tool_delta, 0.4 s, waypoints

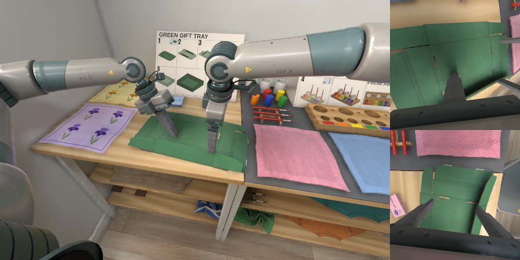R 72 392 413, 4 99 14, -28 15 -95, 124. L -80 430 455, 41 90 -13, 85 -43 -31, 0. Base. Head 20 42. Camera 446, 0 67 74, 100 0 0

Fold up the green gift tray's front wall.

R500502517503501500504 L496493510502498499501 B500500500 E500500
